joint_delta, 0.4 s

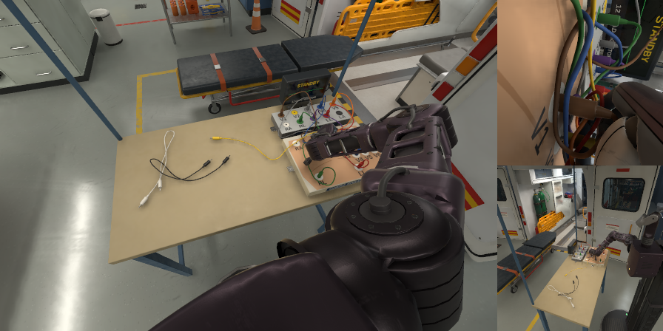R joints 50 72 -102 85 3 -69 73, 368 -580 900, -26 -77 -58, 93 -35 5, 1, tips 8 29 89, 15 47 93, 5 38 52, -9 36 47, -18 36 42. Torso joints 788. Base. Head -32 57. Camera 108 -36 1496, 46 -29 -84, -53 -85 0

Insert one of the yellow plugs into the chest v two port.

R489491495488498506508499t510523486i506476480m500499501r500499500l500500500 B500500500
